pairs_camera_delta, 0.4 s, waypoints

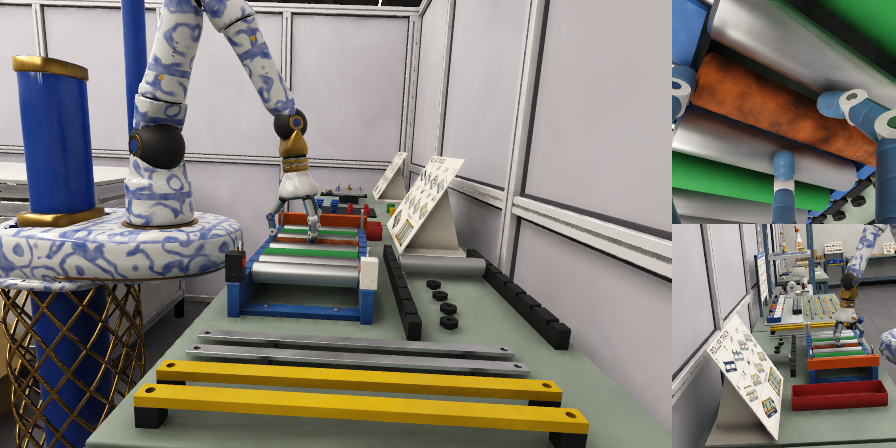R -73 27 929, 11 98 19, 99 -10 -5, 81, tips 0 -73 145, 31 18 147, -31 18 146. Base. Camera 286, 4 -98 -19

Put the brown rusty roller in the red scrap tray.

position x=+4 y=+1 z=+0 rotation rx=+0.0 ry=+0.3 rz=-1.1 grip=-18 thumb thumb_x=+0 thumb_y=+37 thumb_z=+1 index index_x=+0 index_y=+0 index_z=+0 middle middle_x=+0 middle_y=+0 middle_z=+1 | base forward=+0 left=+0 turn_left=+0.0
